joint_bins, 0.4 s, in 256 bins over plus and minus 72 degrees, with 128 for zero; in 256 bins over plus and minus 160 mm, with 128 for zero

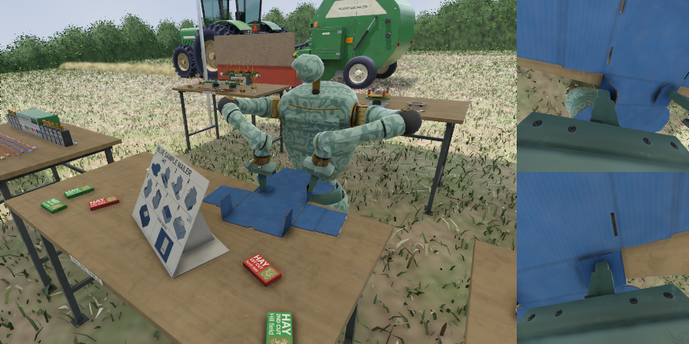R joints 121 20 -116 97 -101 80 46, 531 -76 20, 1 0 -100, 6 -100 0, 0. L joints 123 42 -112 109 -97 76 44, 517 143 62, 0 -23 -97, 6 -97 23, 0. Torso joints 173. Base. Camera 1502 523 623, -77 -49 -42, -52 85 -4

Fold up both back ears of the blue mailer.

128 128 128 128 128 128 128 0 130 106 123 119 122 139 137 0 128 128 128 128
